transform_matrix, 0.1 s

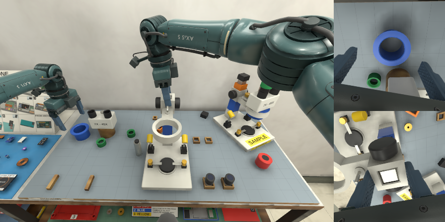R 543 -2 1060, -1 -17 -99, 100 -2 0, 47. L 594 404 921, 1 0 -100, 97 -25 1, 98. Base. Head 0 38. Camera 116 0 1333, 79 0 -61, 0 -100 0
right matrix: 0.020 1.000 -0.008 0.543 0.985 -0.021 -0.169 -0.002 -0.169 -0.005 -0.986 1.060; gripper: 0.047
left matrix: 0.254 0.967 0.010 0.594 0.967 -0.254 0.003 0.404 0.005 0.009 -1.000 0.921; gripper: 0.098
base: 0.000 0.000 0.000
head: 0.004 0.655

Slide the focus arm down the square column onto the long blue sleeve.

right matrix: 0.018 1.000 -0.015 0.542 0.985 -0.021 -0.169 -0.002 -0.170 -0.011 -0.985 1.046; gripper: 0.037
